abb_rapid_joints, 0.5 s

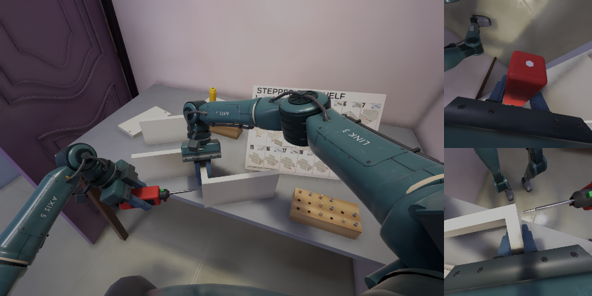R joints 80 16 -104 49 -67 90 -137, 503 -132 81, -45 9 -89, 21 98 0, 18. L joints 43 14 -38 75 -116 91 114, 503 39 79, -11 -51 -86, 98 -20 0, 42. Torso joints 405. Base. Head -22 42. Camera 108 -31 580, 69 -28 -67, -37 -93 0
T_ROB_R: MoveAbsJ [80.2,15.7,-104.4,49.0,-67.0,90.5,-137.2], vmax, fine, tool0;
T_ROB_R: g_MoveTo 17.9;
T_ROB_L: MoveAbsJ [42.7,13.9,-38.3,74.8,-116.0,90.9,113.9], vmax, fine, tool0;
T_ROB_L: g_MoveTo 41.7;
Set_torso [405.0];
Set_base [0.0,0.0,0.0];
Set_head [-21.9,42.0];

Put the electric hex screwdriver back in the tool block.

T_ROB_R: MoveAbsJ [80.2,16.1,-104.3,49.8,-67.0,90.1,-137.5], vmax, fine, tool0;
T_ROB_R: g_MoveTo 0.0;
T_ROB_L: MoveAbsJ [42.7,14.3,-38.1,74.9,-115.8,91.1,113.7], vmax, fine, tool0;
T_ROB_L: g_MoveTo 31.8;
